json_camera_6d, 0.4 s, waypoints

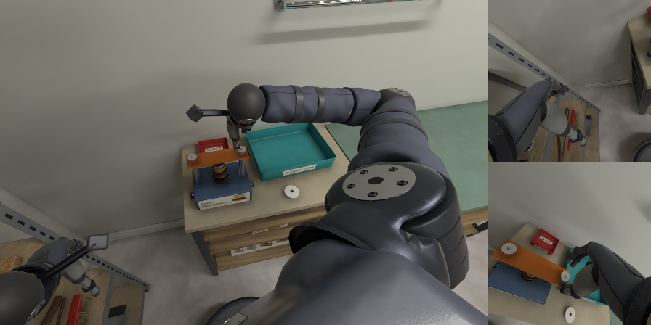R -26 -64 607, 0 64 77, -14 -76 64, 41, tips 15 18 125, 24 74 126, 6 74 125, -10 40 66, -21 39 60. L -341 224 444, 0 64 77, 68 56 -47, 96, tips 15 12 123, 21 -106 124, 4 -106 125, -13 -107 122, -28 -104 102. Base. Head -43 50. Camera 685, 0 -64 -77
{"right": {"position": [-0.026, -0.064, 0.607], "rotation": [-0.990, 0.104, -0.091, -0.138, -0.759, 0.636], "gripper": 0.041, "thumb": [0.015, 0.018, 0.125], "index": [0.024, 0.074, 0.126], "middle": [0.006, 0.074, 0.125], "ring": [-0.010, 0.040, 0.066], "little": [-0.021, 0.039, 0.060]}, "left": {"position": [-0.341, 0.224, 0.444], "rotation": [0.731, -0.523, 0.438, 0.682, 0.563, -0.467], "gripper": 0.096, "thumb": [0.015, 0.012, 0.123], "index": [0.021, -0.106, 0.124], "middle": [0.004, -0.106, 0.125], "ring": [-0.013, -0.107, 0.122], "little": [-0.028, -0.104, 0.102]}, "base": [0.000, 0.000, 0.000], "head": [-0.750, 0.876]}

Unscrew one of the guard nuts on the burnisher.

{"right": {"position": [-0.007, -0.059, 0.628], "rotation": [-0.995, 0.072, -0.062, -0.095, -0.763, 0.639], "gripper": 0.034, "thumb": [0.015, 0.021, 0.124], "index": [0.024, 0.072, 0.126], "middle": [0.006, 0.073, 0.125], "ring": [-0.010, 0.040, 0.065], "little": [-0.021, 0.038, 0.060]}, "left": {"position": [-0.341, 0.224, 0.444], "rotation": [0.731, -0.522, 0.439, 0.682, 0.563, -0.467], "gripper": 0.096, "thumb": [0.015, 0.012, 0.123], "index": [0.021, -0.106, 0.124], "middle": [0.004, -0.106, 0.125], "ring": [-0.013, -0.107, 0.122], "little": [-0.028, -0.104, 0.102]}, "base": [0.000, 0.000, 0.000], "head": [-0.749, 0.876]}
